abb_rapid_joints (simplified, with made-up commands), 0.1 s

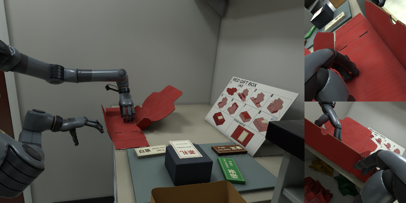R joints 42 19 -94 106 -29 -86 105, 421 141 877, 49 19 -85, 85 10 51, 96, tips 17 -13 122, 29 106 123, 6 107 125, -18 107 121. L joints 42 52 -30 65 98 -82 -75, 615 330 879, 0 -1 -100, -14 99 -1, 60, tips 16 -9 123, 27 -86 125, 6 -86 124, -16 -87 121. Torso joints 670. Base. Camera 436 -698 1275, 30 91 -27, 95 -30 5
T_ROB_R: MoveAbsJ [42.4,18.7,-94.1,105.9,-29.3,-86.2,105.2], v10, fine, tool0;
T_ROB_R: g_MoveTo 96.0;
T_ROB_R: Set_thumb [16.9,-12.8,121.9];
T_ROB_R: Set_index [29.1,106.4,123.3];
T_ROB_R: Set_middle [5.6,107.3,124.7];
T_ROB_R: Set_ring [-18.0,106.9,120.8];
T_ROB_L: MoveAbsJ [42.5,51.8,-30.0,65.1,97.7,-82.1,-75.0], v10, fine, tool0;
T_ROB_L: g_MoveTo 60.5;
T_ROB_L: Set_thumb [16.2,-8.9,123.3];
T_ROB_L: Set_index [27.1,-85.9,125.0];
T_ROB_L: Set_middle [5.6,-85.8,124.2];
T_ROB_L: Set_ring [-16.2,-87.2,121.1];
Set_torso [669.8];
Set_base [0.0,0.0,0.0];

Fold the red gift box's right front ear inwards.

T_ROB_R: MoveAbsJ [39.6,25.7,-90.3,115.0,-23.6,-87.4,104.2], v400, fine, tool0;
T_ROB_R: Set_thumb [16.8,-12.7,121.9];
T_ROB_R: Set_index [28.8,106.5,123.3];
T_ROB_R: Set_middle [5.6,107.4,124.7];
T_ROB_R: Set_ring [-17.5,107.6,120.9];
T_ROB_L: MoveAbsJ [42.3,51.0,-30.7,63.6,97.0,-81.6,-75.9], v80, fine, tool0;
T_ROB_L: g_MoveTo 61.6;
T_ROB_L: Set_thumb [17.1,-7.7,123.5];
T_ROB_L: Set_index [27.1,-85.7,125.3];
T_ROB_L: Set_middle [5.6,-85.9,124.8];
T_ROB_L: Set_ring [-16.6,-87.0,121.1];
Set_torso [668.8];
